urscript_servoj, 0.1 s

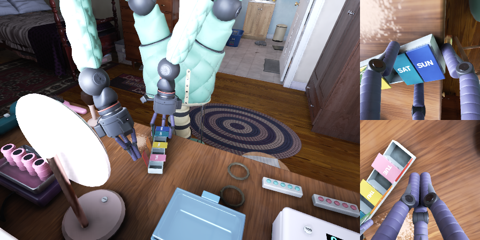R joints 4 50 17 88 28 17 73, 596 -62 823, 20 45 -87, 95 -29 7, 2. L joints -19 24 68 78 98 -19 14, 419 -18 777, 21 -6 -98, -97 -11 -20, 60. Torso joints 265. Camera 999 110 1274, -80 -8 -59, -13 99 4
servoj([0.0710, 0.8682, 0.2924, 1.5274, 0.4873, 0.2891, 1.2818]) # right
rq_move(250) # right
servoj([-0.3372, 0.4273, 1.1932, 1.3589, 1.7094, -0.3380, 0.2379]) # left
rq_move(104) # left
set_torso([0.265])

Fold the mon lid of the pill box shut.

servoj([0.0221, 0.8661, 0.2934, 1.5424, 0.4825, 0.2563, 1.3363]) # right
rq_move(255) # right
servoj([-0.3379, 0.4215, 1.2088, 1.3441, 1.6931, -0.3443, 0.2519]) # left
rq_move(116) # left
